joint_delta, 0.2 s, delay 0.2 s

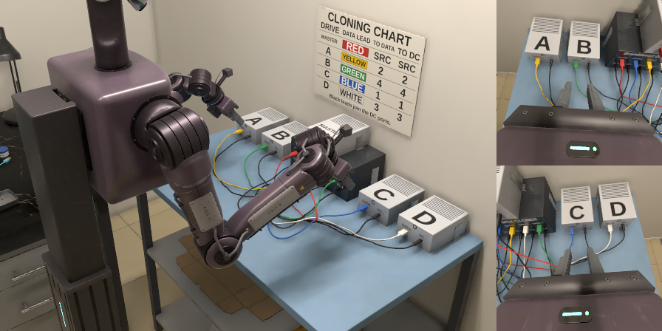R joints 11 1 12 114 -63 -82 52, 560 -232 181, 62 1 -78, 1 -100 0, 30. L joints 10 0 18 114 -64 -81 47, 557 256 180, 63 0 -77, 0 -100 0, 30. Torso joints 792. Base. Camera -398 -1091 995, 51 69 -52, 80 -60 -1

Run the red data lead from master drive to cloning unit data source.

R491503518505498511493501 L499502498500501501501501
